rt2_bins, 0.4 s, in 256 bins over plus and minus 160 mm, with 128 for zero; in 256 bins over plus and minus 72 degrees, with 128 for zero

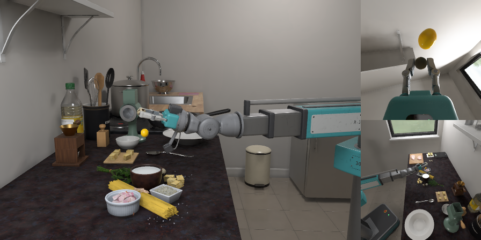R 772 -396 229, 85 -46 26, 51 85 -14, 25. Camera 1324 387 395, -65 -73 -19, -75 66 0

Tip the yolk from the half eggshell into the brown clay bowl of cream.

0 128 128 132 127 126 128 168
